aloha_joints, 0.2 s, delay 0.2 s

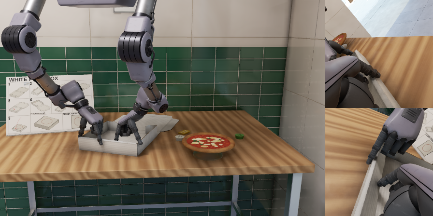R joints -40 -1 89 -144 57 78, 48 -81 47, -15 -10 -98, 14 98 -13, 74, tips 15 -16 122, 26 103 125, 5 44 74, -11 40 66, -27 37 60. L joints -45 -1 88 -138 56 54, 18 74 51, 1 4 -100, 12 99 4, 74, tips 15 15 122, 26 -105 125, 5 -44 74, -11 -40 67, -27 -37 60. Torso joints 709. Base. Camera -1080 -637 506, 91 33 -24, 34 -94 0
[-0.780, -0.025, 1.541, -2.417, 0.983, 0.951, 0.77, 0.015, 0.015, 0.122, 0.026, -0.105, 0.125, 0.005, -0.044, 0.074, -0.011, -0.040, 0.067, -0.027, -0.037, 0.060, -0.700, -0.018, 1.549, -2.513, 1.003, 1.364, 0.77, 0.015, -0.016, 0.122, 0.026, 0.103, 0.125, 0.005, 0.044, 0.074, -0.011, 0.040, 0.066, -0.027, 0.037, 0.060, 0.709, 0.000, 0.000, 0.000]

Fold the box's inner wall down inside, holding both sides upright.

[-0.779, -0.032, 1.533, -2.414, 0.981, 0.946, 0.58, 0.017, -0.004, 0.127, 0.026, -0.104, 0.125, 0.005, -0.044, 0.074, -0.011, -0.040, 0.066, -0.027, -0.038, 0.060, -0.683, -0.064, 1.576, -2.743, 1.093, 1.373, 0.57, 0.015, -0.003, 0.125, 0.026, 0.094, 0.127, 0.005, 0.044, 0.070, -0.011, 0.040, 0.062, -0.027, 0.037, 0.056, 0.708, 0.000, 0.000, 0.000]
